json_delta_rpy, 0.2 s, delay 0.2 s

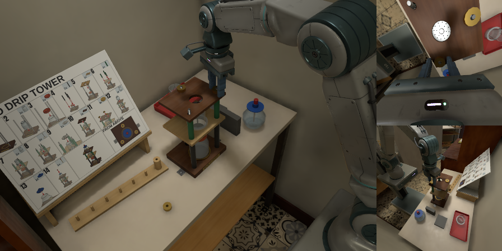R 569 -55 284, -1 1 -100, 96 -29 -1, 37. Camera 88 473 844, 54 -46 -70, -69 -72 -7

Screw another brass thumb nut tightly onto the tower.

{"arm": {"position": {"x": 0.1, "y": 0.0, "z": 1.0}, "rotation": {"roll": 0.4, "pitch": -0.2, "yaw": 24.1}}}
